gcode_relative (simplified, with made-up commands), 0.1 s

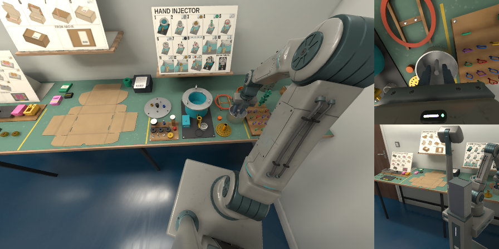R 503 -1 59, 0 0 -100, 14 -99 0, 28. Base. Camera -10 168 635, 51 14 -85, 26 -97 0

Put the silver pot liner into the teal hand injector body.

G91 G1 X0.1 Y0.2 Z-0.5 A0.0 B0.0 C0.0 S7.4
